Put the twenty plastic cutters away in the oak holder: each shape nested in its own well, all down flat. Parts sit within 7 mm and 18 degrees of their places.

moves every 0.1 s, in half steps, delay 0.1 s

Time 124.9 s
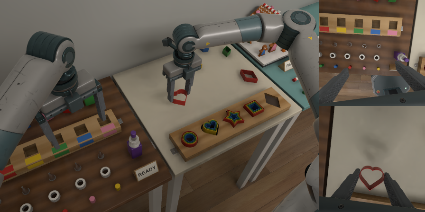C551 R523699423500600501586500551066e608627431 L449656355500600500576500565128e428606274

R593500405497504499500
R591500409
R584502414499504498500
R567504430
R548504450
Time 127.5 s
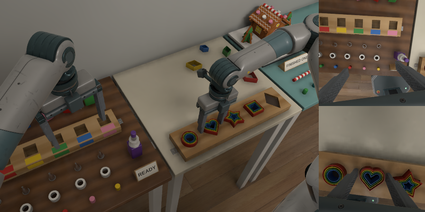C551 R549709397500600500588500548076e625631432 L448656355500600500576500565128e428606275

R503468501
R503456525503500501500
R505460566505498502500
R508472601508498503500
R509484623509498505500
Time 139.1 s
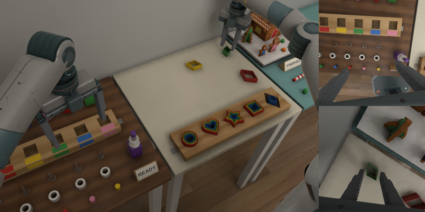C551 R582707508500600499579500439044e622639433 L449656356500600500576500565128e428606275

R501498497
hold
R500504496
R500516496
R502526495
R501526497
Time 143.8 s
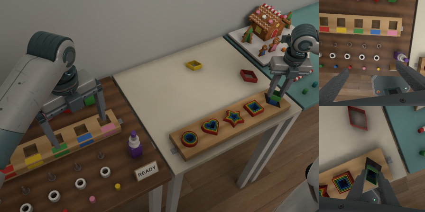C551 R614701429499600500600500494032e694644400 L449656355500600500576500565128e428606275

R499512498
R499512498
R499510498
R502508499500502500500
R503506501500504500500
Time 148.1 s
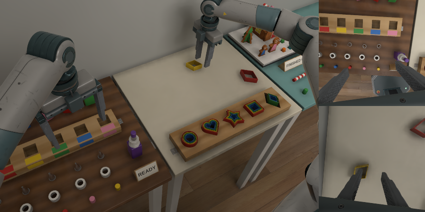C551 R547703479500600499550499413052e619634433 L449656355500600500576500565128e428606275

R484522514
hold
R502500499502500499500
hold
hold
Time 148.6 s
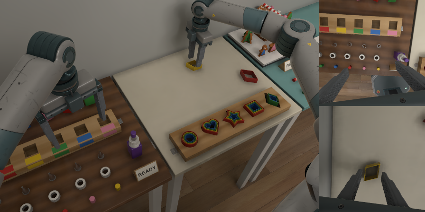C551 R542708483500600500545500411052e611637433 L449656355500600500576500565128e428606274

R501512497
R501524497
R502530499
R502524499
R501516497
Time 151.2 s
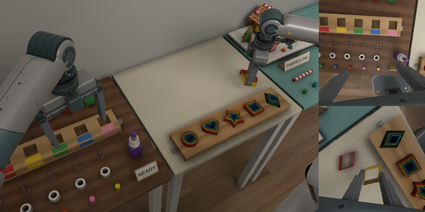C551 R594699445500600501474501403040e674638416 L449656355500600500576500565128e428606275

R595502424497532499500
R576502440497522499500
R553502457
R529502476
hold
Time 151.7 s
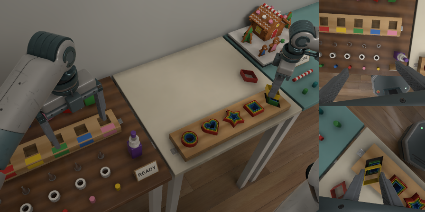C551 R613699431500600500455500411040e692644402 L449656355500600500576500565128e428606275

hold
hold
hold
R500504496
R500514496
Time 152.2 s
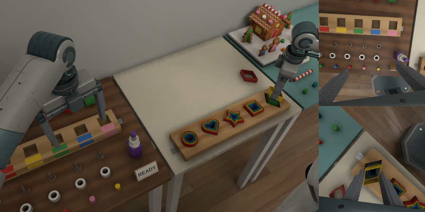C551 R615700430500600499455499411040e693644400 L449656355500600500576500565128e428606275

R500526496
R500530496
R501530497
R501528497
R501520497
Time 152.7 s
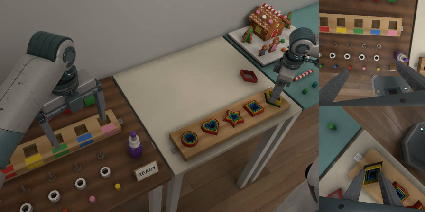C551 R615706429500600499455499411040e694645400 L449656355500600500576500565128e428606275

R499512498503498501500
hold
R498500496
R498498496500500500500
hold
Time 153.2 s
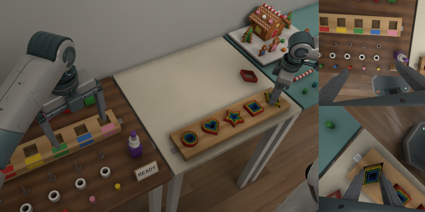C551 R615708429500600500455500411040e694645399 L449656355500600500576500565128e428606275

hold
hold
R501498497
R501498497500500500521
hold
hold
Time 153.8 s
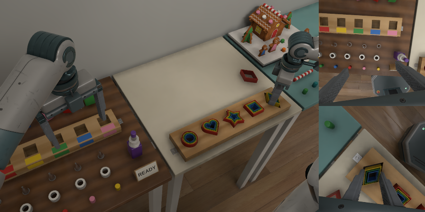C551 R615708429500600500455500411054e694645400 L449656355500600500576500565128e428606275

hold
R499488498
R499472498
R491462519500496500500
R480464553500490500500
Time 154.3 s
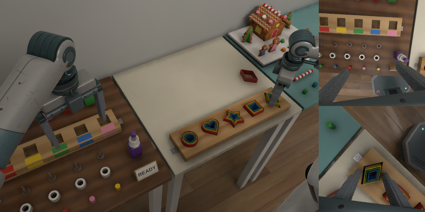C551 R615706430500600500455500411061e694645400 L449656355500600500576500565128e428606275

R469476582500484500500
R463486598502480499500e439476554
R461494603502476499500e436474553
R462498605502474499500e435472551
R463504602503474501500
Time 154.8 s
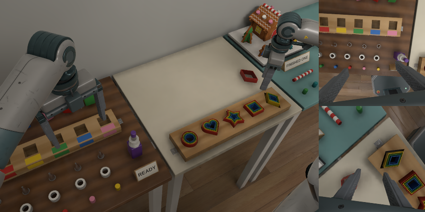C551 R607702449500600499468499405061e684641409 L449656356500600500576500565128e428606275

R465512597503478501500
R472522579503484501500
R480528553
R490524526504496498500
hold
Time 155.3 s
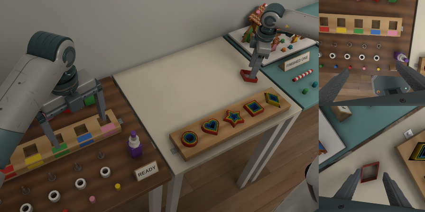C551 R601706467500600499481499402061e671638418 L449656356500600500576500565128e428606275

hold
R499498498
R499498498501500502500
hold
hold
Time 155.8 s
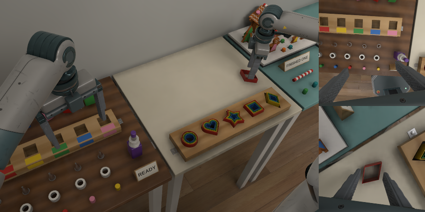C551 R600708467500600500481500402061e670638418 L449656355500600500576500565128e428606275

R499510498
R499522498
R499528498
R501524497
R501516497
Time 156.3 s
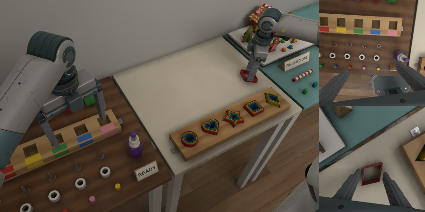C551 R600712467500600500481500402061e670639418 L449656355500600500576500565128e428606275

R500508496500500500484
hold
R499496498
R499496498
hold
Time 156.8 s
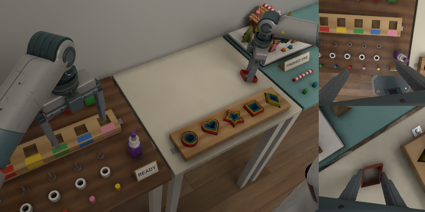C551 R600713467500600500481500402048e670640418 L449656355500600500576500565128e428606275

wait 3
R501478497
R502458495500502500500
R507434477500506500500
R516422453500510500500
R526436422500516500500
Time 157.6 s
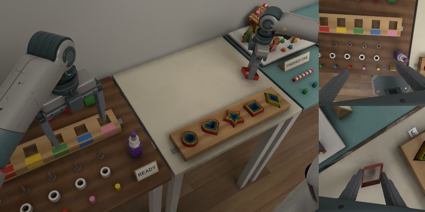C551 R601708466500600500480500402048e671639418 L449656356500600500576500565128e428606275

R535456403500522500500
R540480390500526500500
R541490387500528500500
R541498387497526499500
R538500393497524499500
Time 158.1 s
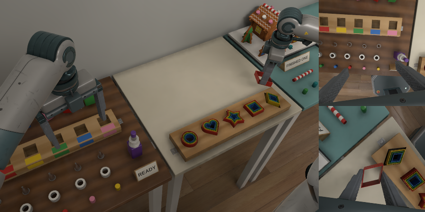C551 R608699447500600501464501407048e685641408 L449656355500600500576500565128e428606275

R529502414
R521504440498508501500
R511504466
hold
hold
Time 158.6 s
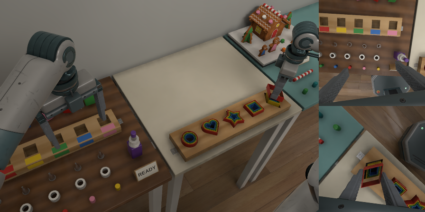C551 R615699430499600501454500411048e694644400 L449656355500600500576500565128e428606275

hold
R500506496499500498500
R500514496499498498500
R500524496
R499530498
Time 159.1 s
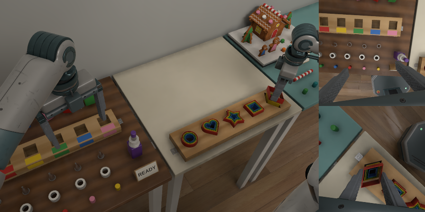C551 R615701429500600500455500411048e694644400 L449656355500600500576500565128e428606275

R501532497
R501528497
R500520496
R499512498
hold
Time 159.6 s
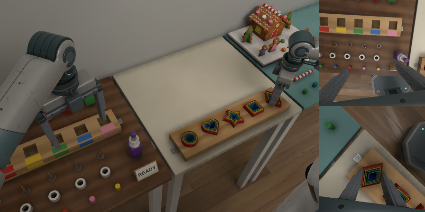C551 R615708429500600500455500411048e694645400 L449656355500600500576500565128e428606275

hold
hold
R499498498500500500510
hold
hold
hold
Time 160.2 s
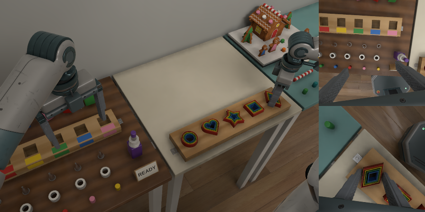C551 R615708429500600500455500411058e694645400 L449656355500600500576500565128e428606275

R500488496
R500470496
R499444498
R500418500
R497400503500500500540
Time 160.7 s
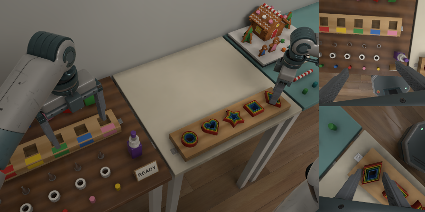C551 R615703429500600500455500411058e694645400 L449656355500600500576500565128e428606275

R494392507500500500540
R486404522500500500540
R475426542499500498535e454468540
R470452551e454464538
R472476545e462472532
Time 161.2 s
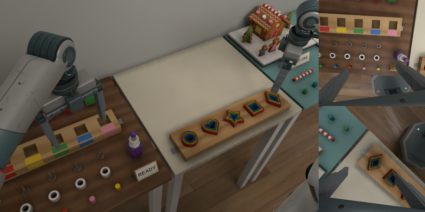C551 R612683435500600499455499411128e689640405 L449656355500600500576500565128e428606275

R483490530502500499500
R493496514
hold
hold
hold
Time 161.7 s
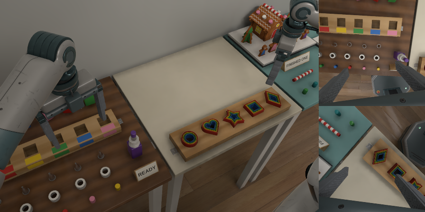C551 R609681440500600500455500411128e684637409 L449656355500600500576500565128e428606275

hold
hold
hold
hold
hold
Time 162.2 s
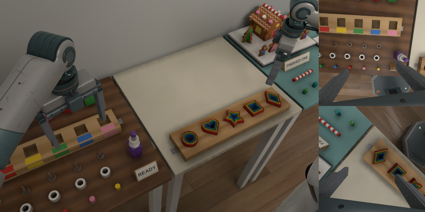C551 R609681440500600500455500411128e684637409 L449656355500600500576500565128e428606275

hold
hold
hold
hold
hold
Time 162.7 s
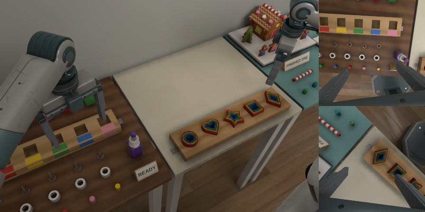C551 R609681440500600500455500411128e684637409 L449656355500600500576500565128e428606275

done
